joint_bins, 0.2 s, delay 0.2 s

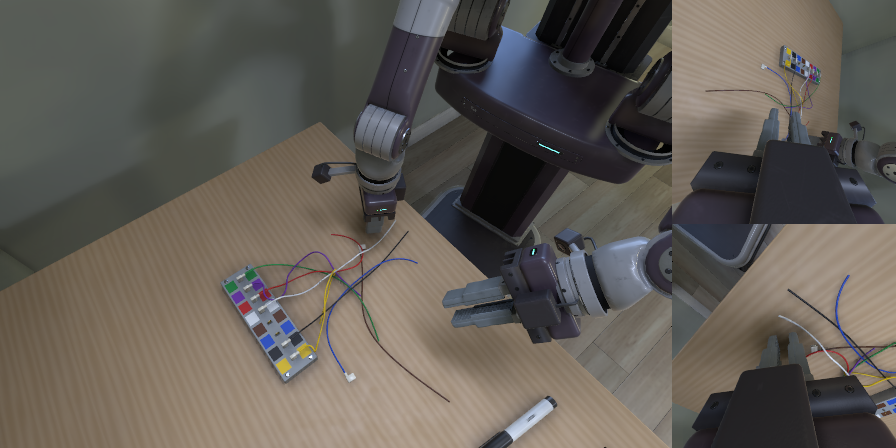R joints -13 32 17 91 0 41 -126, 477 -95 821, -1 0 -100, 67 75 -1, 16. L joints 9 21 24 87 70 46 -63, 579 116 950, 46 -61 -65, -22 -78 59, 17. Torso joints 591. Camera 811 126 1423, -40 -37 -84, -67 74 -1

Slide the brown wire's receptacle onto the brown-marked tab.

126 133 126 122 129 131 130 43 128 128 128 128 128 128 128 47 128
